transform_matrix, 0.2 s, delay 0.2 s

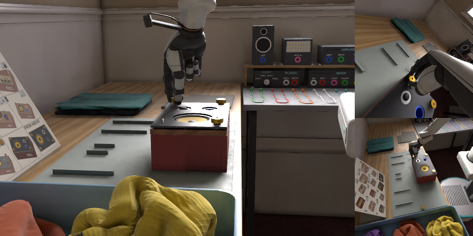R 605 -111 136, 1 1 -100, 48 -88 0, 15, tips 21 48 176, 34 85 177, 8 83 177, -14 57 87, -30 57 79. Base. Camera 257 999 347, 29 -93 -23, -96 -29 -2
matrix: 0.879 0.477 0.009 0.605 0.477 -0.879 0.010 -0.111 0.013 -0.005 -1.000 0.136; gripper: 0.015; thumb: 0.021 0.048 0.176; index: 0.034 0.085 0.177; middle: 0.008 0.083 0.177; ring: -0.014 0.057 0.087; little: -0.030 0.057 0.079
base: 0.000 0.000 0.000

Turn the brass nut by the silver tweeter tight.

matrix: 0.942 -0.336 -0.001 0.607 -0.336 -0.942 0.000 -0.112 -0.001 0.000 -1.000 0.136; gripper: 0.001; thumb: 0.024 0.068 0.169; index: 0.032 0.075 0.174; middle: 0.009 0.076 0.174; ring: -0.014 0.059 0.081; little: -0.030 0.058 0.075
